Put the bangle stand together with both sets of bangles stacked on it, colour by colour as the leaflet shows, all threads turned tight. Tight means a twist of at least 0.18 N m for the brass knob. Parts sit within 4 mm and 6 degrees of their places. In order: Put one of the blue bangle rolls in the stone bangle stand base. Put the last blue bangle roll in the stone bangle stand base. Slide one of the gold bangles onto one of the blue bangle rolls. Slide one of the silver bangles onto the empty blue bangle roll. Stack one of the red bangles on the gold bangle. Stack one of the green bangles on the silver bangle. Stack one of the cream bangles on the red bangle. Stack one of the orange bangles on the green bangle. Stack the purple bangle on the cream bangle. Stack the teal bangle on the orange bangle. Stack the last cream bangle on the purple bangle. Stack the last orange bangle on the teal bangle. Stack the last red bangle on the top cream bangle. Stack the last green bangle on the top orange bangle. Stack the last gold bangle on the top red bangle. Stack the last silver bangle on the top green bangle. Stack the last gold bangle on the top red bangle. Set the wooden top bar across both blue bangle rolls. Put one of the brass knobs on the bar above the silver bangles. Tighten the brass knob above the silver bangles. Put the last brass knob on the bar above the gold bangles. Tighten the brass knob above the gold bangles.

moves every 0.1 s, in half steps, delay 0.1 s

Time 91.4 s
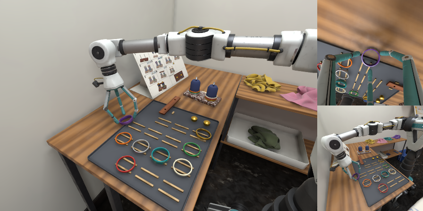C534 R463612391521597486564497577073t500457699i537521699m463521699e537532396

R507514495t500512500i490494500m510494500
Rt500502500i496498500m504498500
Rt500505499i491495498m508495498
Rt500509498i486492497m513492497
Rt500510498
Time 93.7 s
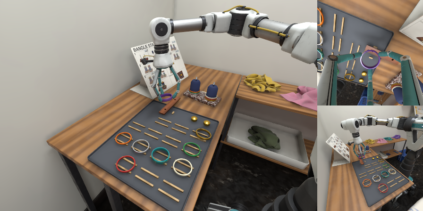C534 R511595412510599492564499577060t500464699i532518699m469518699e590518440

R632472551504500505500e646494524
R632470551504500505500i486493497m513492497
R632472551504500505500
R632472551504500505500
R632476551504502505500
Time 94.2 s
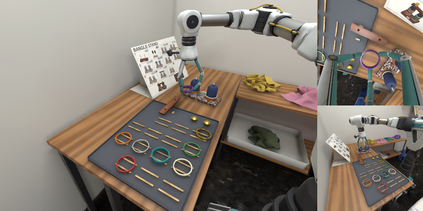C534 R537590423506600495564500577060t500464699i532518699m468518699e620518445

R632476551504502505500
R629482550504500505500
R625486550504500505500
R608490542504500505500
R582492531
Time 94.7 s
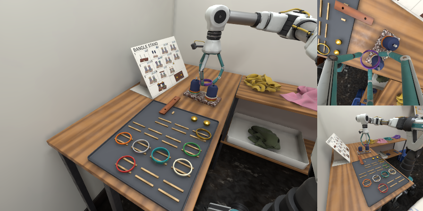C534 R563586434501600498565501576060t500464699i532518699m468518699e651522440

R553496519
R527498508502500499500
hold
hold
hold
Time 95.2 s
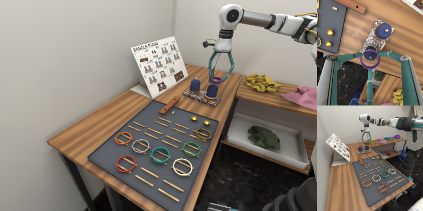C534 R574586439500600500565501576060t500464699i532518699m468518699e663525436

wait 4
R499496498m513494497
R497496499
hold
hold
R498498496
hold
